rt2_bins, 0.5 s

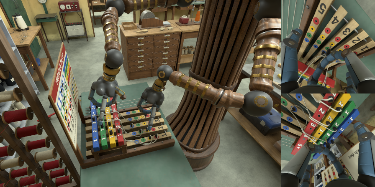R 827 -140 258, 30 -18 -94, 79 -50 35, 0, tips 0 -7 165, 116 0 177, -1 7 165, -116 0 177. L 606 -28 146, 30 -17 -94, -79 51 -34, 0, tips 0 7 164, 116 0 177, 0 -8 164, -121 0 175. Base. Camera 1078 470 853, -51 -58 -63, -75 66 -1

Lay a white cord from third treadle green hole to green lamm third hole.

0 133 133 119 123 126 147 255 128 128 128 128 128 128 128 128 128 128 128 128 155 120 115 121 127 147 255 128 128 128 128 128 128 128 128 128 128 128 128 128 128 128
